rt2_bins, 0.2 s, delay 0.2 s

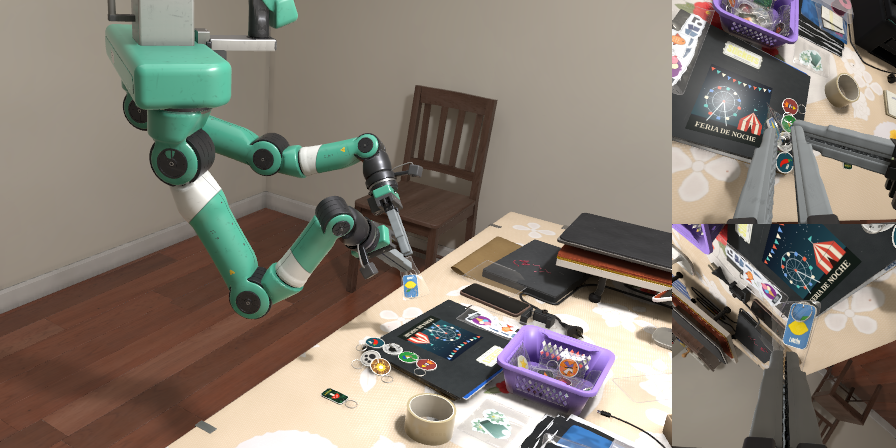R 439 -306 182, 77 22 -60, -60 58 -56, 2. L 457 -273 203, 10 -70 -70, -62 -59 51, 13. Base. Camera -249 -1538 831, 36 85 -37, 93 -37 6

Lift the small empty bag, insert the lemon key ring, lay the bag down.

0 128 128 128 128 128 128 239 127 132 132 128 128 128 214 128 128 128
